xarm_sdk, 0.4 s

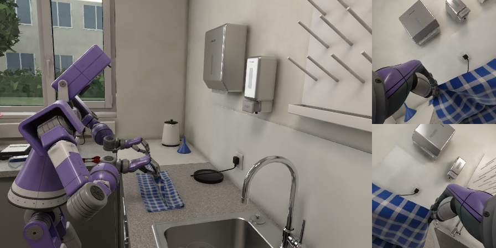R 418 -118 1070, 73 0 -68, 68 0 73, 0, tips 13 42 125, 22 49 125, 3 48 126, -12 47 121. L 422 234 1065, 74 0 -68, -68 -1 -74, 0, tips 15 -41 125, 22 -52 126, 8 -48 126, -13 -47 122. Camera 220 -1231 1524, 28 94 -19, 96 -28 4
right.set_servo_cartesian([417.9, -118.3, 1070.1, 132.9, -0.1, 90.0])
right.set_gripper_position(0)
right.move_thumb(12.6, 42.4, 124.5)
right.move_index(21.8, 48.6, 125.1)
right.move_middle(3.5, 48.1, 125.9)
right.move_ring(-12.4, 47.1, 121.4)
left.set_servo_cartesian([422.3, 234.5, 1064.9, -132.6, -0.2, -89.7])
left.set_gripper_position(0)
left.move_thumb(15.2, -41.0, 124.9)
left.move_index(21.7, -51.8, 126.0)
left.move_middle(7.8, -48.2, 125.9)
left.move_ring(-12.8, -47.3, 121.6)

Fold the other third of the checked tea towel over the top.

right.set_servo_cartesian([382.0, -118.2, 1023.6, 136.0, 0.1, 90.0])
right.set_gripper_position(4)
right.move_thumb(19.0, 74.9, 108.5)
right.move_index(18.5, 30.1, 116.2)
right.move_middle(5.1, 37.2, 119.7)
right.move_ring(-12.4, 47.3, 121.4)
left.set_servo_cartesian([387.2, 234.4, 1020.3, -135.3, 0.0, -89.7])
left.move_thumb(19.3, -74.6, 107.6)
left.move_index(19.0, -32.0, 116.4)
left.move_middle(4.6, -37.7, 119.9)
